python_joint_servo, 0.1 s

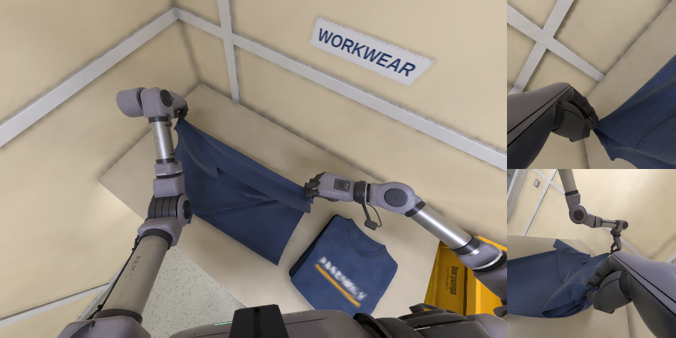R joints -27 69 123 -72 37 117, 323 -215 194, 15 31 -94, 39 85 34, 0, tips 12 46 121, 21 56 126, 5 58 126, -11 48 122, -29 50 109. L joints 45 0 75 13 -82 -42, 697 241 197, 17 20 -97, -77 64 0, 0, tips 15 -52 119, 21 -57 124, 5 -55 124, -11 -53 121, -30 -54 109. Torso joints 555. Base. Camera 216 -6 763, 36 -4 -93, -11 -99 0
right.servo_j([-0.471, 1.200, 2.151, -1.260, 0.653, 2.036])
right.gripper.move(0.000)
right.move_thumb(0.012, 0.046, 0.121)
right.move_index(0.021, 0.056, 0.126)
right.move_middle(0.005, 0.058, 0.126)
right.move_ring(-0.011, 0.048, 0.122)
right.move_little(-0.029, 0.050, 0.109)
left.servo_j([0.778, -0.008, 1.312, 0.223, -1.435, -0.734])
left.gripper.move(0.000)
left.move_thumb(0.015, -0.052, 0.119)
left.move_index(0.021, -0.057, 0.124)
left.move_middle(0.005, -0.055, 0.124)
left.move_ring(-0.011, -0.053, 0.121)
left.move_little(-0.030, -0.054, 0.109)
torso.move(0.555)
base.move(0.000, 0.000, 0.000)

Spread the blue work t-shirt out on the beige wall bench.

right.servo_j([-0.476, 1.203, 2.154, -1.260, 0.647, 2.036])
right.move_thumb(0.021, 0.080, 0.099)
right.move_index(0.019, 0.030, 0.113)
right.move_middle(0.005, 0.042, 0.119)
right.move_ring(-0.011, 0.048, 0.121)
right.move_little(-0.029, 0.049, 0.109)
left.servo_j([0.775, -0.006, 1.317, 0.224, -1.437, -0.734])
left.move_thumb(0.021, -0.079, 0.101)
left.move_index(0.019, -0.037, 0.115)
left.move_middle(0.005, -0.046, 0.119)
left.move_little(-0.030, -0.055, 0.110)
base.move(0.014, -0.011, 0.000)
